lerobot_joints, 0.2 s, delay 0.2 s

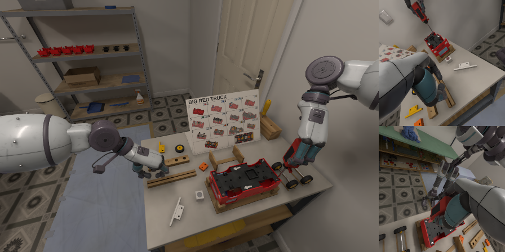R joints 133 65 -117 108 129 -95 -115, 519 -347 266, 1 0 -100, -89 45 -1, 38, tips 23 26 153, 33 82 155, 8 89 154. L joints 106 64 -106 124 95 -40 -32, 516 151 116, 0 -1 -100, -12 99 -1, 4, tips 24 -41 134, 27 -76 136, 9 -54 93. Torso joints 491. Base. Camera 193 2 665, 76 2 -66, 2 -100 0
{"right_j1.pos": 132.6, "right_j2.pos": 65.3, "right_j3.pos": -117.4, "right_j4.pos": 108.0, "right_j5.pos": 129.4, "right_j6.pos": -94.8, "right_j7.pos": -115.1, "right_grip.pos": 32, "right_thumb_x.pos": 23.3, "right_thumb_y.pos": 26.3, "right_thumb_z.pos": 152.9, "right_index_x.pos": 33.4, "right_index_y.pos": 81.6, "right_index_z.pos": 155.1, "right_middle_x.pos": 8.2, "right_middle_y.pos": 88.7, "right_middle_z.pos": 154.4, "left_j1.pos": 106.3, "left_j2.pos": 64.0, "left_j3.pos": -106.1, "left_j4.pos": 123.9, "left_j5.pos": 95.5, "left_j6.pos": -40.2, "left_j7.pos": -31.9, "left_grip.pos": 3, "left_thumb_x.pos": 24.1, "left_thumb_y.pos": -41.1, "left_thumb_z.pos": 133.8, "left_index_x.pos": 26.5, "left_index_y.pos": -75.9, "left_index_z.pos": 135.7, "left_middle_x.pos": 8.9, "left_middle_y.pos": -54.3, "left_middle_z.pos": 93.1, "t1.pos": 491.0, "forward.pos": 0.0, "left.pos": 0.0, "turn_left.pos": 0.0}

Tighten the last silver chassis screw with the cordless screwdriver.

{"right_j1.pos": 132.5, "right_j2.pos": 63.1, "right_j3.pos": -117.5, "right_j4.pos": 108.5, "right_j5.pos": 126.8, "right_j6.pos": -99.4, "right_j7.pos": -124.0, "right_grip.pos": 19, "right_thumb_x.pos": 29.1, "right_thumb_y.pos": 60.4, "right_thumb_z.pos": 143.1, "right_index_x.pos": 31.4, "right_index_y.pos": 63.5, "right_index_z.pos": 149.4, "right_middle_x.pos": 8.1, "right_middle_y.pos": 72.5, "right_middle_z.pos": 148.5, "left_j1.pos": 106.3, "left_j2.pos": 64.1, "left_j3.pos": -106.2, "left_j4.pos": 123.9, "left_j5.pos": 95.5, "left_j6.pos": -40.2, "left_j7.pos": -31.9, "left_grip.pos": 3, "left_thumb_x.pos": 24.1, "left_thumb_y.pos": -41.0, "left_thumb_z.pos": 133.8, "left_index_x.pos": 26.6, "left_index_y.pos": -75.4, "left_index_z.pos": 135.7, "left_middle_x.pos": 8.9, "left_middle_y.pos": -54.3, "left_middle_z.pos": 92.7, "t1.pos": 491.1, "forward.pos": 0.1, "left.pos": 0.0, "turn_left.pos": 0.0}
